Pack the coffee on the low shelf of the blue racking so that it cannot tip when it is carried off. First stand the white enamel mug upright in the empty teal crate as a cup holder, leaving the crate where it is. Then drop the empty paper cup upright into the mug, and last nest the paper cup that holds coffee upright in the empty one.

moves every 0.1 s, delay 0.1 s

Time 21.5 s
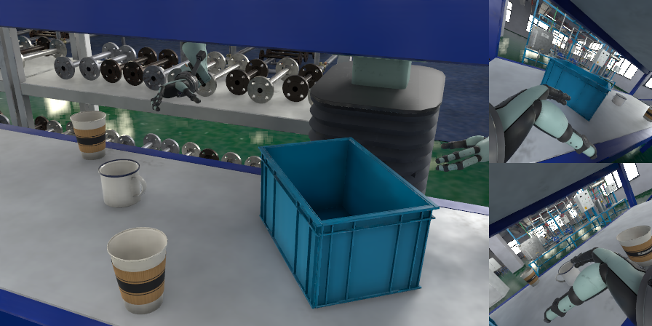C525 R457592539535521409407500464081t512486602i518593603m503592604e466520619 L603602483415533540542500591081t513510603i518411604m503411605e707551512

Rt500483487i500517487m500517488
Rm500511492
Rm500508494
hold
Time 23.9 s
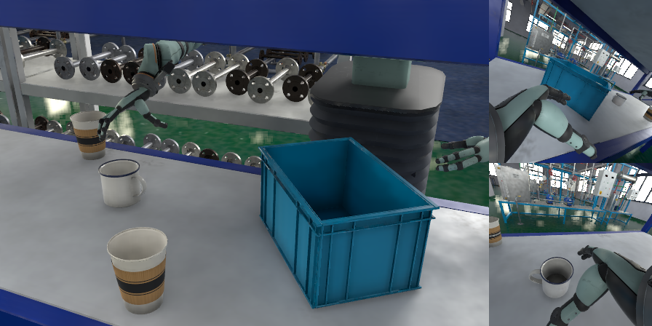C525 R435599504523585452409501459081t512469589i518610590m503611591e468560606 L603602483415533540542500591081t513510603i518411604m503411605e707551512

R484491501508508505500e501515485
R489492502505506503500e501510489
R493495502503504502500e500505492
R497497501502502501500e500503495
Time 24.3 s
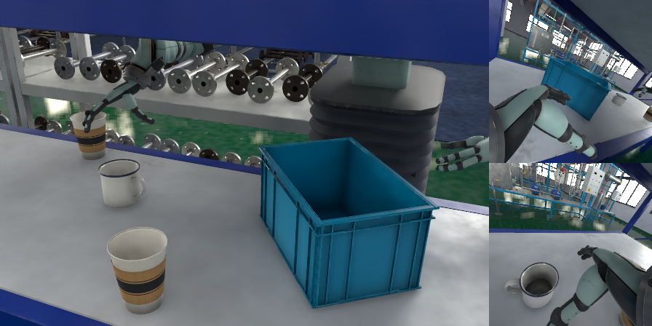C525 R429597504514589458405500468081t512469589i518610590m503611591e468564601 L603602483415533540542500591081t513510603i518411604m503411605e707551512

Re500502498
hold
hold
hold
hold
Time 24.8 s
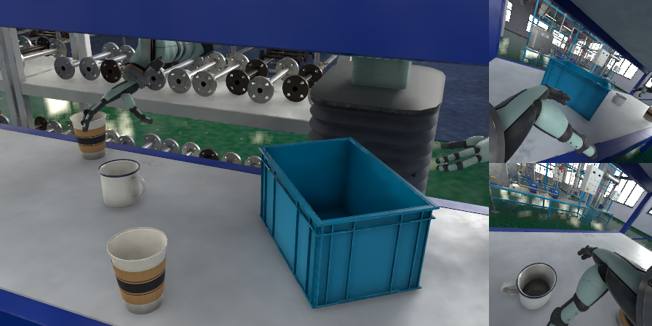C525 R429596505514590458405500469081t512469589i518610590m503611591e468565601 L603602483415533540542500591081t513510603i518411604m503411605e707551512

hold
R501498501
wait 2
R501500499m500499501
R503505492t500504504i500495504m500494504
R504512484
R505518477t500504504i500495504m500495504
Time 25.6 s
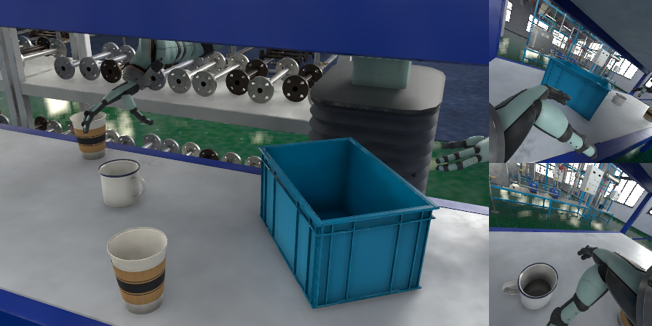C525 R430599502514590458405500469081t512471591i518608591m503608593e469567598 L603602483415533540542500591081t513510603i518411604m503411605e707551512

R506521474i500496503m500497503
R505522475t500502502
R505522479
R504519488t500500499m500498501
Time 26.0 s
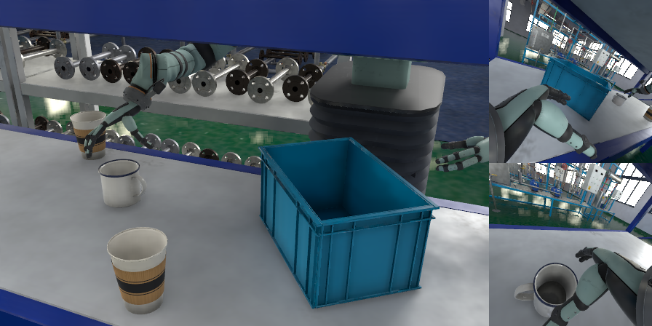C525 R432609491514590459405501469081t512474594i518603595m503604597e470574587 L603602483415533540542500591081t513510603i518411604m503411605e707551512

R503514496t500507504i500494504m500495502
R504511500t500501500i500499500m500499500
R505509501t500507504i500496502m500497501
R503505501t500497498i500503498m500503499
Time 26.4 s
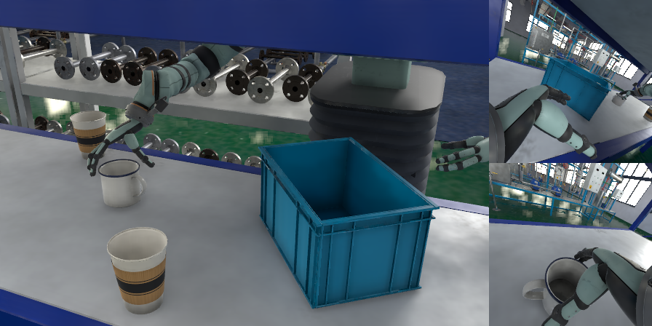C525 R433616489514590458405501469081t512477596i518600597m503601598e473577585 L603602483415533540542500591081t513510603i518411604m503411605e707551512

Rt500499500i500499501m500499501
R501499501t500504502i500494503m500497501
Rt500498499i500502499m500501499
hold
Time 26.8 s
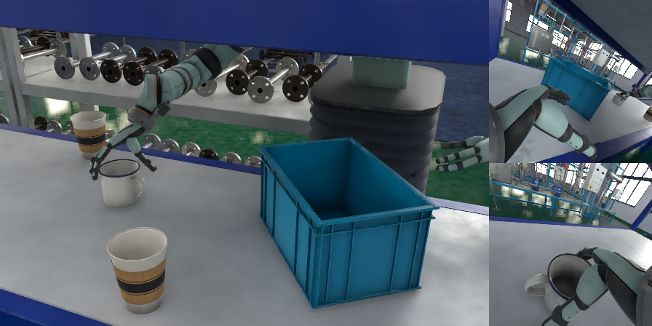C525 R434617489514590458405500469081t513479597i518599598m503600598e473578585 L603602483415533540542500591081t513510603i518411604m503411605e707551512

Ri500506497
Rt500501501i500499501m500498502
Rt500504503i500495503m500496503
Ri500494504m500496503
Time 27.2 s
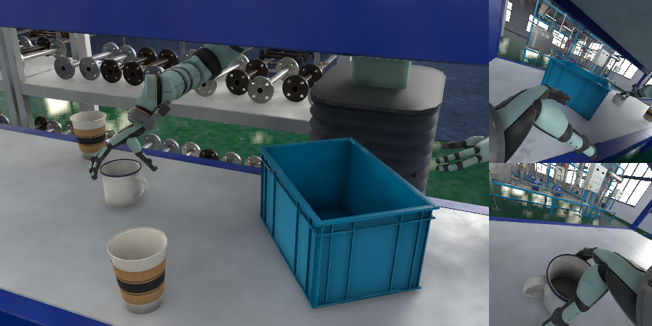C525 R434617489514590458405500469081t512477596i518602596m503602598e473578585 L603602483415533540542500591081t513510603i518411604m503411605e707551512

Rt500504502i500495503m500495503
Ri500501499m500495503
Rt500502501i500502499m500495503
Rt500502502m500496503
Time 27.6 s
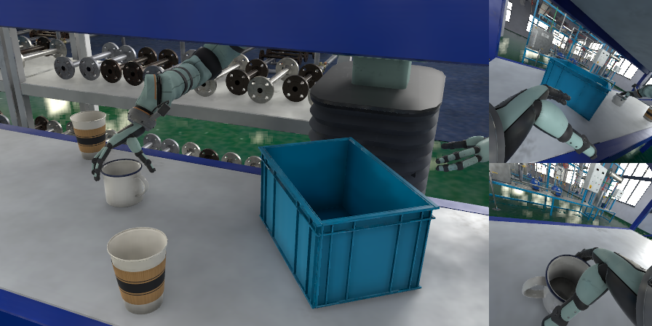C525 R434617489514590458405500469081t513481598i518599598m503596602e473578585 L603602483415533540542500591081t513510603i518411604m503411605e707551512

Rt500502502m500496503
Rt500503502m500495503
Rt500503501m500494501
Rt500507503m500494501
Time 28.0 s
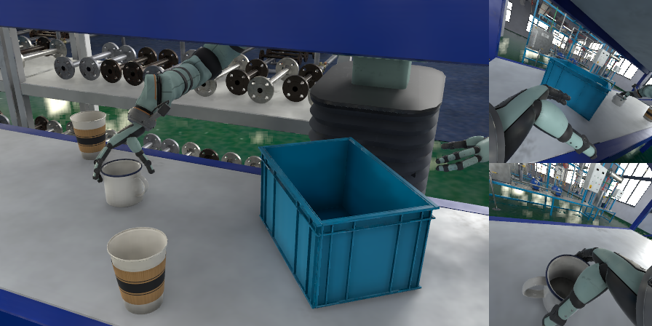C525 R434617489514590458405500469081t512484601i518601598m503591605e473578585 L603602483415533540542500591081t513510603i518411604m503411605e707551512

Rm500499500
hold
Rt500505501i500495502m500496500
Rt500517503i499487505m500489501
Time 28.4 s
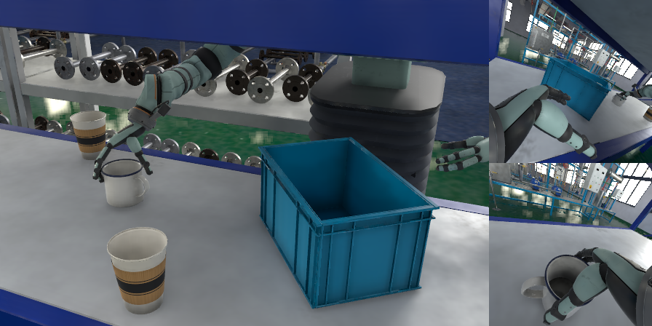C525 R434617489514590458405500469081t512488603i518601598m503590605e473578585 L603602483415533540542500591081t513510603i518411604m503411605e707551512

Rt501529503i499480507m500484501
Rt501530502i499481505m500483501
Rm501483500
Rt500525501i499484504m501482500
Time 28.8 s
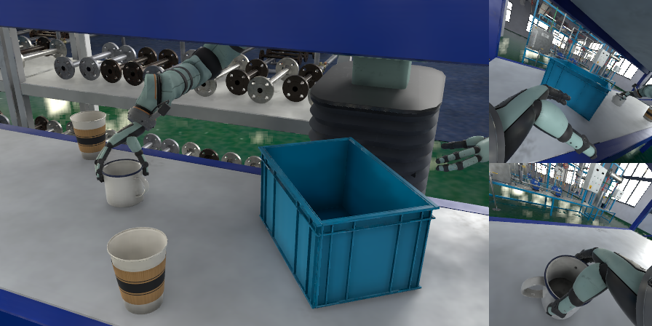C525 R434616489514590458405500469080t513497604i518592601m503587605e473578585 L603602483415533540542500591081t513510603i518411604m503411605e707551512

hold
hold
R501491501
R501481501
R500476501
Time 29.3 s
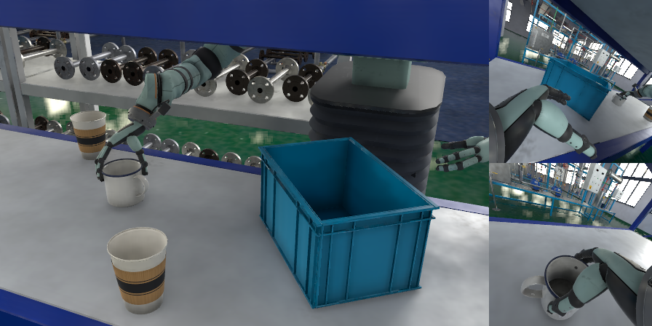C525 R434614489514590458405500469078t513498604i519591602m502587605e472577586 L603602483415533540542500591081t513510603i518411604m503411605e707551512

R500476501
R500484500
hold
R500497501
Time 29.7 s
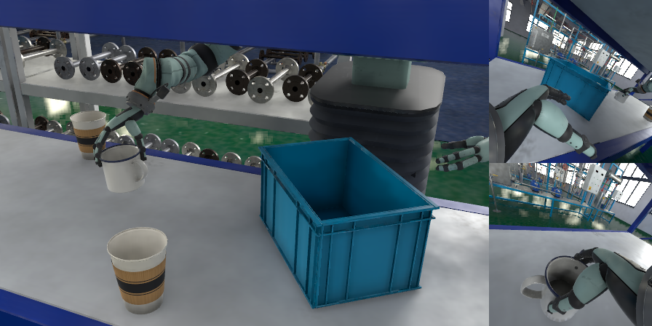C525 R434607489514590458405500469079t513498604i519592601m502587605e470575586 L603602483415533540542500591081t513510603i518411604m503411605e707551512

hold
R502497501t499523500i498485503m503481500
R506490501500496501500
R512481501500490502500
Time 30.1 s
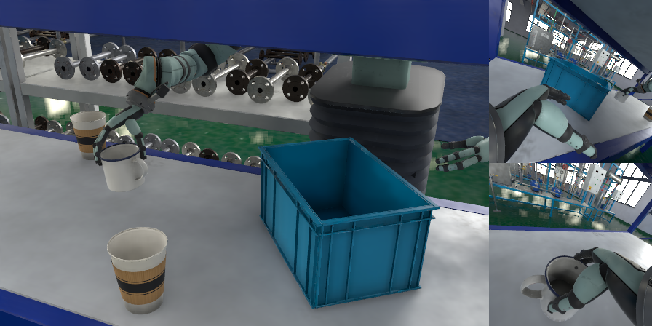C525 R435605489514590459406500467078t513499604i519592601m503588606e470574587 L603602483415533540542500591081t513510603i518411604m503411605e707551512

R521473502500486502500
R529467503500484502500
R535464502499482501500e488476512
R537464502499481500500t498521500i497484504m502480500
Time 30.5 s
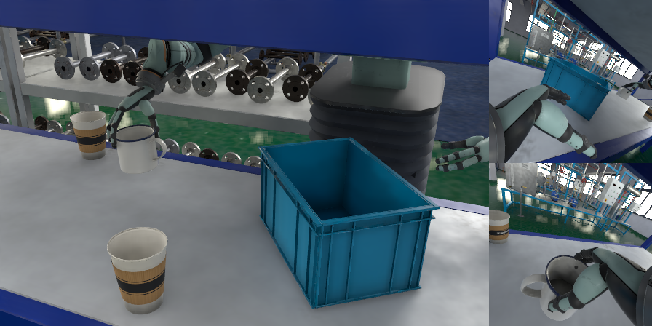C525 R447592489521590463416497445078t513499604i519592601m503588606e466566592 L603602483415533540542500591081t513510603i518411604m503411605e707551512

R539465501500481500500
R541467498500482500500
R543469493500482500500
R545473489500483500500
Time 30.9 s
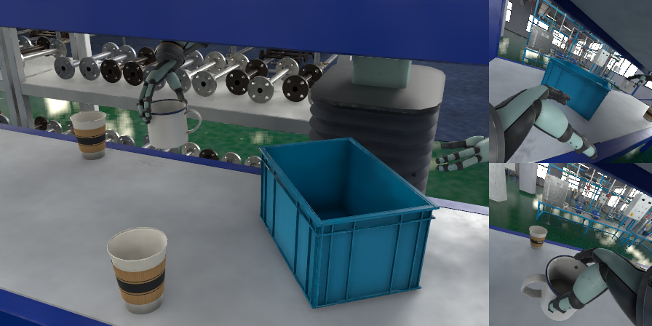C525 R465578488529591470434496425079t513499604i518593601m503588606e460556592 L603602483415533540542500591081t513510603i518411604m503411605e707551512

R546477485500485500500e490493475
R547481482500486499500
R547484478499486499500
R546487476499487500500t497521500m503479500
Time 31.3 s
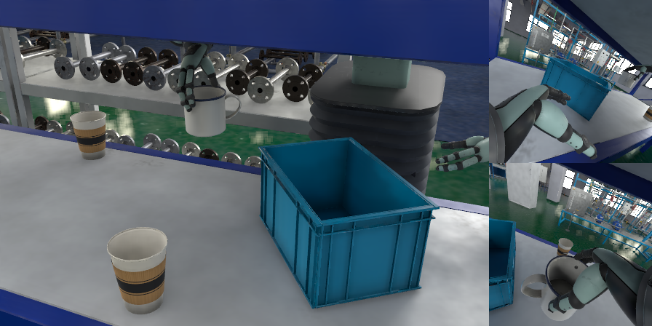C525 R486571480535591477452496412079t513499604i518593601m503588606e456554578 L603602483415533540542500591081t513510603i518411604m503411605e707551512

R546490475500489500500e501508452
R545492473500490499500e507511449
R545493472499490499500e511511449
R545494471499490500500e515509449
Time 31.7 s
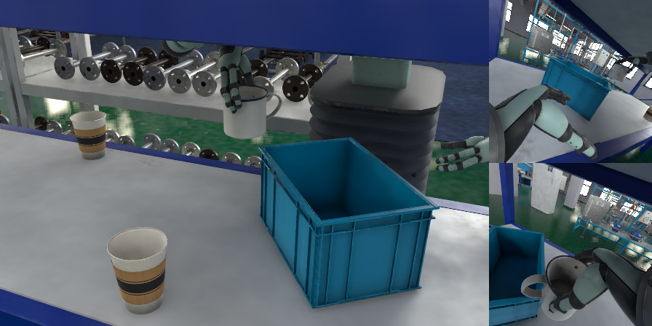C525 R506568468538591483467496406079t512499604i518593601m503588606e459558556 L603602483415533540542500591081t513510603i518411604m503411605e707551512

R544497470499491500500e519508450
R544498470499492499500e523508453
R544500470500492499500e526507455
R543501469500491500500
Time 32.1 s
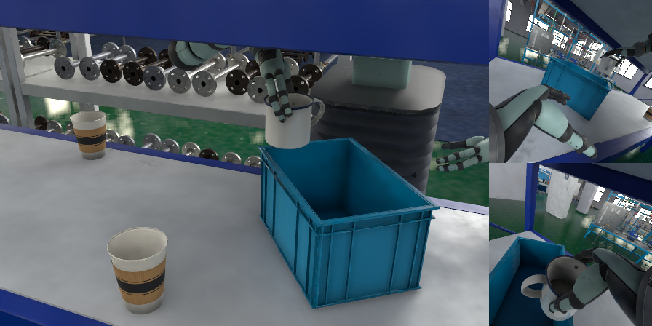C525 R525568455541591488479497402079t511499604i518593601m503588606e468560535 L603602483415533540542500591081t513510603i518411604m503411605e707551512

R542504469499491500500
R541508468499492500500
R536516469499493500500
R530524471499493499500t499520501i497483504m503478500
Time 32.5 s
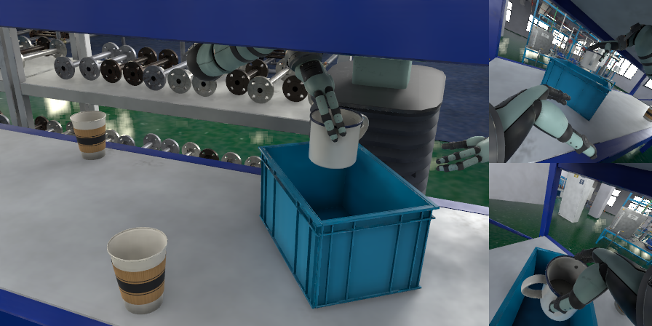C525 R543573441541591494492497400079t511499604i518593601m503588606e482562520 L603602483415533540542500591081t513510603i518411604m503411605e707551512

R515535478499495499500
R499544486
R492549492
R492550495
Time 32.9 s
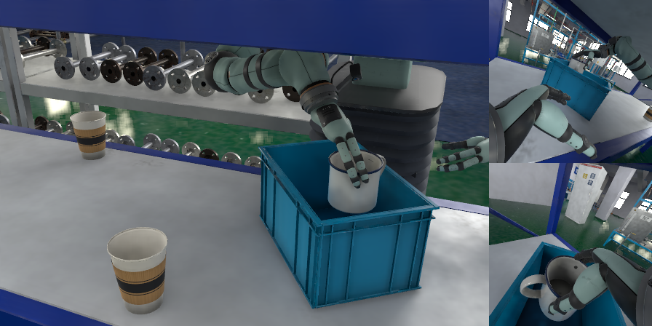C525 R545592433542591496497497400080t511497604i518592601m503587606e489569520 L603602483415533540542500591081t513510603i518411604m503411605e707551512

R495547497t500522501i496485503m502480500
R496541499
R497530500
R498521501
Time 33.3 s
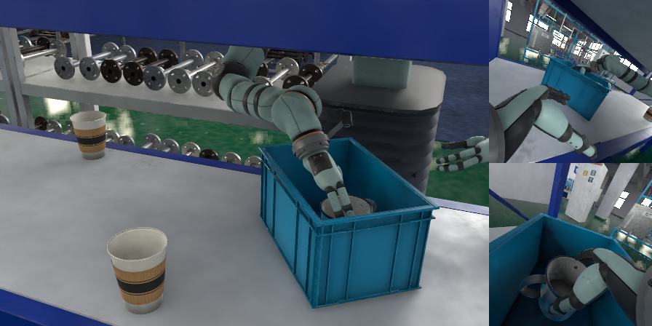C525 R543610432542590495497496400079t511497604i517591601m503587606e492575524 L604602483415533540542500591081t513510603i518411604m503411605e707551512

R499514501
R500509501
R500504502
hold
